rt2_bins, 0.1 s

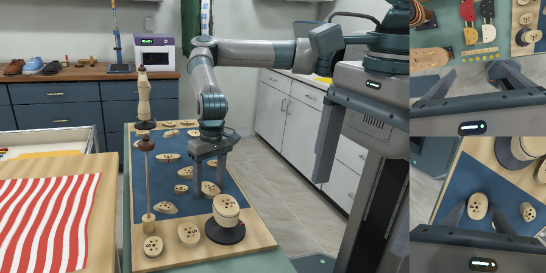R 524 -107 25, 0 0 -100, 94 35 0, 72. L 474 352 298, 0 0 -100, 0 -100 0, 128. Base. Camera 741 579 509, -25 -88 -40, -96 26 3

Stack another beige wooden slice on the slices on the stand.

0 128 128 128 128 128 128 154 128 128 128 128 128 128 0 128 128 128
